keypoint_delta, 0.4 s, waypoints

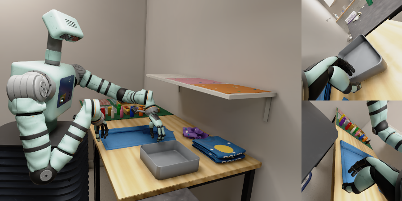R -225 397 909, 0 100 3, 28 -3 96, 29, tips 12 18 105, 18 60 105, 3 60 105. L 39 381 897, -1 100 2, -66 -3 75, 29, tips 12 -18 104, 18 -60 105, 4 -60 105. Base. Camera 1242, 1 22 98, 100 -4 0

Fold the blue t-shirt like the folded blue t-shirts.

R513505506506500492494500506t500498501i500503500m500502500 L524509525507500508494499486t500503500i500497500m500497500 B500500500
